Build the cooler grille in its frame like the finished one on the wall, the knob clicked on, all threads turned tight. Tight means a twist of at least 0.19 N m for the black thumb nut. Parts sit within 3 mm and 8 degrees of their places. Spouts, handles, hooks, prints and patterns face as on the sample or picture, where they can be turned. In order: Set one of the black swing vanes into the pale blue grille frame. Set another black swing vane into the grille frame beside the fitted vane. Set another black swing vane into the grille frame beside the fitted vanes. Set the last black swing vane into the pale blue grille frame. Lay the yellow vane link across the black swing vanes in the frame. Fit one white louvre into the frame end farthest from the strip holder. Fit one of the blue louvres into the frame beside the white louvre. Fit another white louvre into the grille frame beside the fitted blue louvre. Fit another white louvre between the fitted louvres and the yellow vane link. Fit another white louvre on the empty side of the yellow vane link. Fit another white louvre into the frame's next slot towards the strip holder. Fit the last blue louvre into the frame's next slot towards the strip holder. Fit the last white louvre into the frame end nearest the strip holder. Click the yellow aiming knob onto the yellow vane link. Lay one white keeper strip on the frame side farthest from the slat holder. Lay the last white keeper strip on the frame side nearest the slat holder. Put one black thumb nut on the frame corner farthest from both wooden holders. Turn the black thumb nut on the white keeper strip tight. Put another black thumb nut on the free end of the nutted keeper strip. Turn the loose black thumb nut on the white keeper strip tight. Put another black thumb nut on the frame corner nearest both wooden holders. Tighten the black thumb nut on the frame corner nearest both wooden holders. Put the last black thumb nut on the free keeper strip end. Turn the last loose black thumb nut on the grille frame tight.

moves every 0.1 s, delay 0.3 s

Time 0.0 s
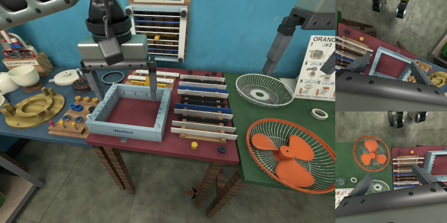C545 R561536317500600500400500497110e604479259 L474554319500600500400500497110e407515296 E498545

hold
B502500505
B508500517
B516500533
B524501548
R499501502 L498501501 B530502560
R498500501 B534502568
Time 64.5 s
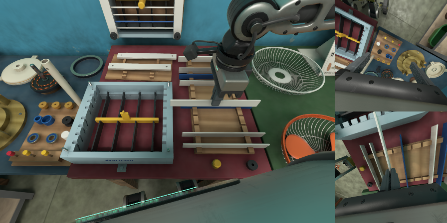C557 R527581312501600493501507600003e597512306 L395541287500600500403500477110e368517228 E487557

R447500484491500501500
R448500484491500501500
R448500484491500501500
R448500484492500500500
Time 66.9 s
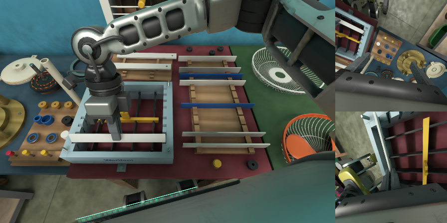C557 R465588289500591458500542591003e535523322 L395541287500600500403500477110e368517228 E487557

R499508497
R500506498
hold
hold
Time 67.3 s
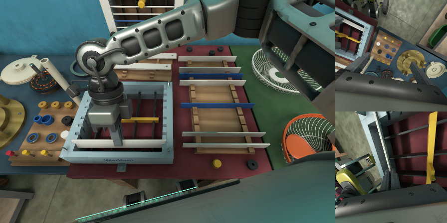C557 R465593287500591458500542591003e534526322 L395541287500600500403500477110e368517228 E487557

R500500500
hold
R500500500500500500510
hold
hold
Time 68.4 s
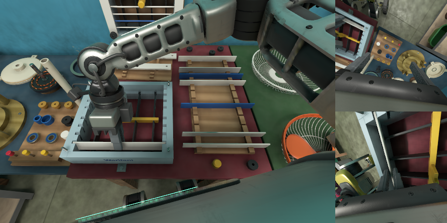C557 R465594286500591458500542591013e534526322 L395541287500600500403500477110e368517228 E487557

R532478524505500500500
R544488525507500500505
R550495525509500500500
R552499523509500499500
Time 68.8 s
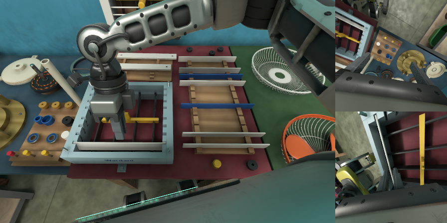C557 R469586292500592460500540592013e539521323 L395542287500600500403500477110e368517228 E487557

R552500522509500499500
R552500523509500500500e550491488
R552500523509500500500e551492484
R552500523509500499500e551494480
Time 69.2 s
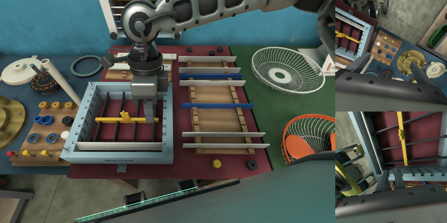C557 R489583302500596471501529596018e559515323 L395542287500600500403500477110e368517227 E487557

R552500523508499499500e548499477
R552501524508499499500e546502474
R552505523509500499500e544504471
R549510521509500500500
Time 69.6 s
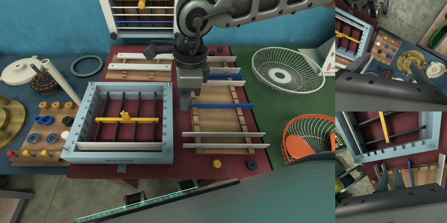C557 R511582312500599484501516599018e581512316 L395541287500600500403500477110e368517228 E487557

R537516516506500500500
R523521511504500499500
R511520506
R503515502
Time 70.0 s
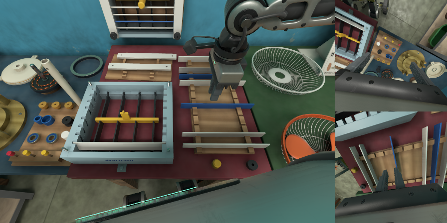C557 R533585321500600497500503600018e601514304 L395541287500600500403500477110e368517228 E487557

R500508500
hold
hold
hold
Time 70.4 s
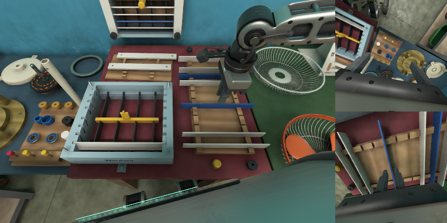C557 R539592324500600500500500600018e604518301 L395541287500600500403500477110e368517228 E487557

R500505499
R499511499
R499517499
R500520500
R500517500500500501500
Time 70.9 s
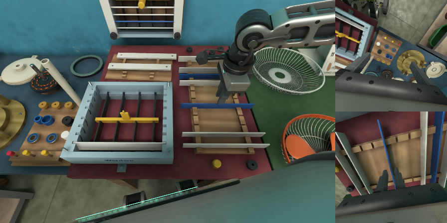C557 R539594324500600500500500600018e604518301 L395541287500600500403500477110e368517228 E487557

R500511500500500501482
hold
hold
R500501500
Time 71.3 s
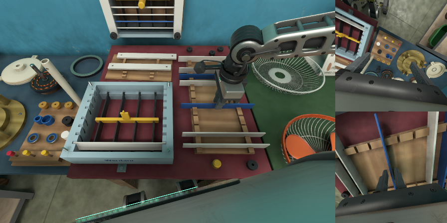C557 R539601324500600500500500600018e603521302 L395541287500600500403500477110e368517228 E487557

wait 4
R500494500
R500485500
R498471499e503487496
R494461498499500500500
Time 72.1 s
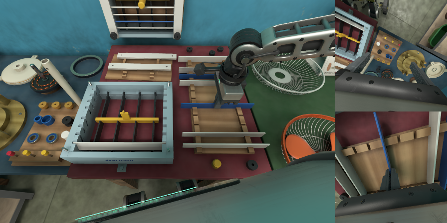C557 R539602324500600500500500600003e603521302 L395541287500600500403500477110e368517228 E487557

R483459494497500499500
R470463490494500499500
R458475486492500500500
R451486484491500501500e459488528
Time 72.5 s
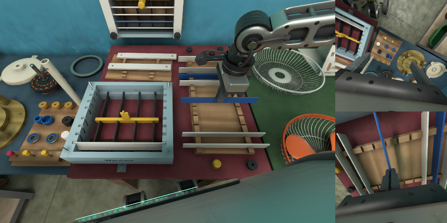C557 R538591324499600500500500600003e604517301 L395541287500600500403500477110e368517228 E487557

R449495482491500500500
R448498483492500500500
R448501482491500501500
R448501482491501501500
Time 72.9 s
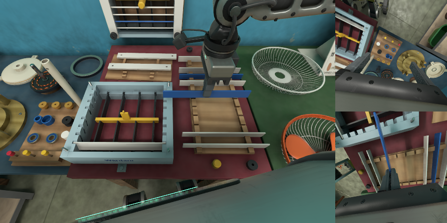C557 R522580318500599490500510599003e591511310 L395541287500600500403500477110e368517228 E487557

R448500483491501501500e451505514
R447499483491500501500e449505510
R448500483491500500500
R449501482492500500500
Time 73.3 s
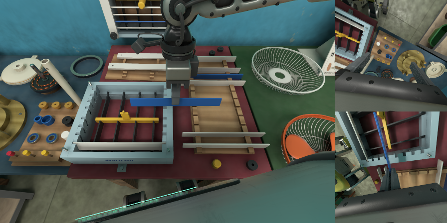C557 R500580311500597477501523597003e570512320 L395541287500600500403500477110e368517228 E487557

R452505482492500501500
R459510481493500501500
R474515484
R489517489499500501500
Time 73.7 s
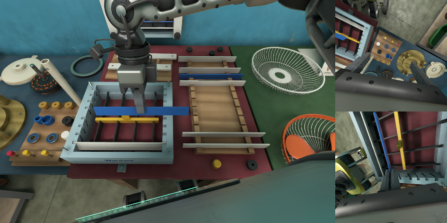C557 R477580303501593464501536593003e548515323 L395542287500600500403500477110e368517228 E487557

R497513494
R500507497
hold
R501501500
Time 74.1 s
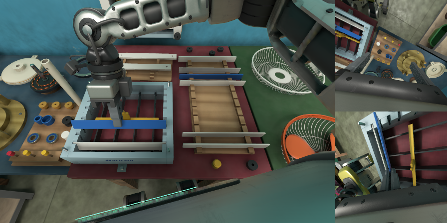C557 R465585297500591458500542591003e536521322 L395542287500600500403500477110e368517228 E487557

hold
hold
R500503499
R499507497499500499500
R500511495
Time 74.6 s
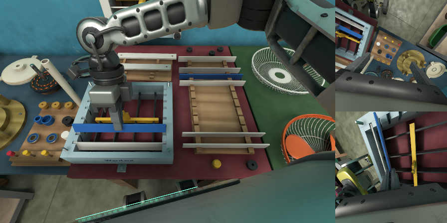C557 R465587296499591458500542591003e536522322 L395542287500600500403500477110e368517228 E487557

R500513494
R500512494
R500510495
R500508496
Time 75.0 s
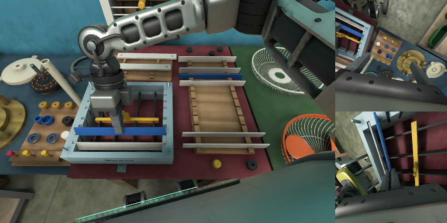C557 R465591294500590457501543590003e535524322 L395542287500600500403500477110e368517228 E487557

R500506497
hold
hold
hold
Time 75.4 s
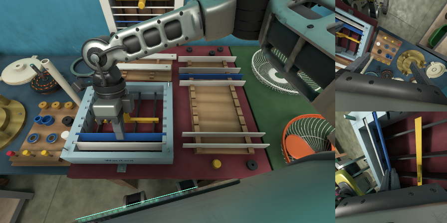C557 R465595292500590457501543590003e535526322 L395542287500600500403500477110e368517227 E487557

R500500500500500500510
hold
hold
hold
R500497502
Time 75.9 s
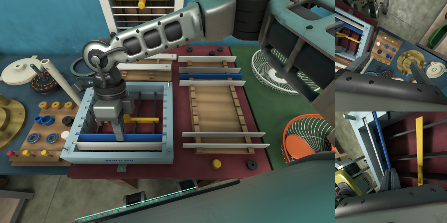C557 R465595292500590457500543590013e535527322 L395542287500600500403500477110e368517228 E487557

R500490505
R503481511501501500500
R509473519502500500500
R520474526503500500500
R533482532505500500500e533481503
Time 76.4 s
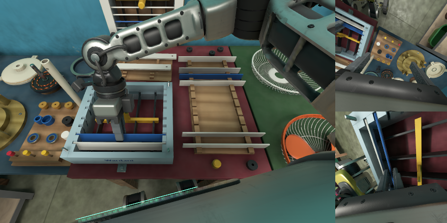C557 R465593293500590457500543590013e535526322 L395542287500600500403500477110e368517228 E487557

R542491534507500500505e541484502
R545497533508500499500e543487499
R546500532508500499500
R546501533507500499500
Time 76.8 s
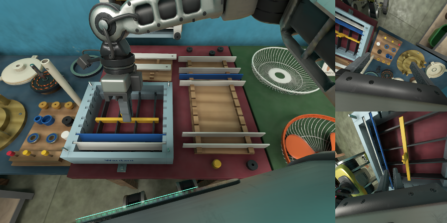C557 R473583303499592462501538592013e544518323 L395542287500600500403500477110e368517228 E487557

R546500533507500500500
R546500533508500500500
R546500533508499499500
R546500533508499499500e535495487
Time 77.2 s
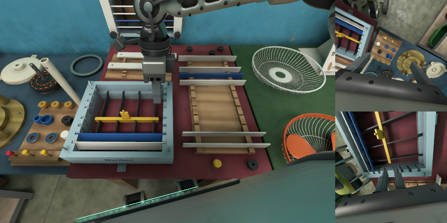C557 R493582317500596473501527596018e563514322 L395541287500600500403500477110e368517228 E487557

R546500532508500500500
R546500532508500500500
R546504532508500499500
R545507532508500499500
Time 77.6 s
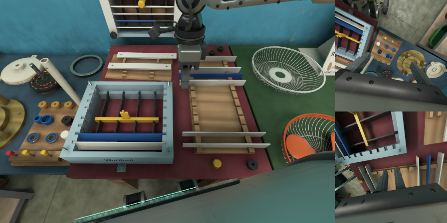C557 R512582331500599484500516599018e579513317 L395541287500600500403500477110e368517228 E487557

R538513527506500499500
R526520519504500500500
R514521510503500500500
R506517503
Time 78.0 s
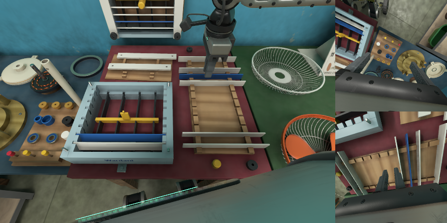C557 R532584345500600495500505600018e592515311 L395542287500600500403500477110e368517227 E487557

R501511501
hold
R499501500
hold
